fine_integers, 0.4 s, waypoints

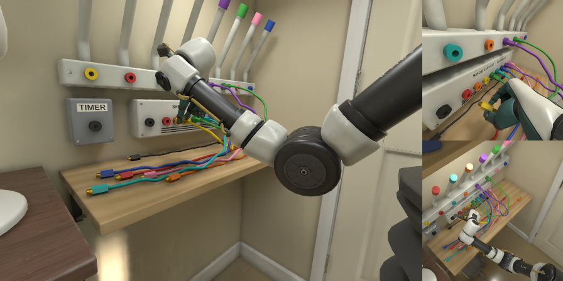R 591 -427 913, 49 -10 -87, -2 -99 10, 6, tips 18 30 124, 16 57 125, 7 45 62, -10 43 55, -22 42 50. Base. Camera 258 113 979, 40 -90 -20, -91 -41 3
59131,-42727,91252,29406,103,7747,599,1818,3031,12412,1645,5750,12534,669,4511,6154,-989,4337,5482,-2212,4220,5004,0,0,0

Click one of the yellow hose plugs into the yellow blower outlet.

58736,-49027,90894,27933,-3844,7066,0,1962,4811,11803,1939,4085,11948,664,4512,6184,-987,4330,5585,-2212,4220,5103,22,-8,-1
